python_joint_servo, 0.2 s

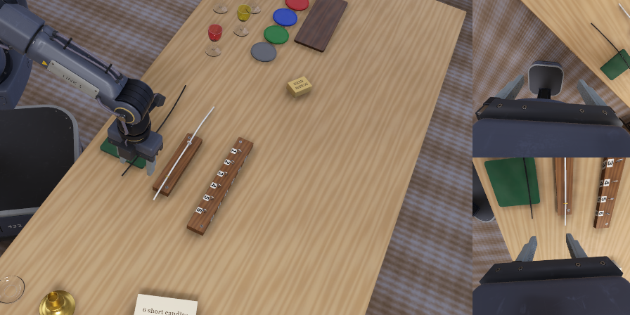R joints 37 28 2 76 -19 65 -84, 437 -530 936, 0 0 -100, 82 -58 0, 60. L joints -41 37 -4 75 -14 80 42, 444 -41 1063, 0 0 -100, 0 -100 0, 110. Torso joints 490. Camera 419 -1254 2036, 19 54 -82, 98 -18 11
right.servo_j([0.637, 0.482, 0.027, 1.330, -0.326, 1.139, -1.460])
right.gripper.move(0.060)
left.servo_j([-0.723, 0.651, -0.064, 1.316, -0.238, 1.402, 0.734])
left.gripper.move(0.110)
torso.move(0.490)

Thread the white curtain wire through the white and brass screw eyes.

finish()
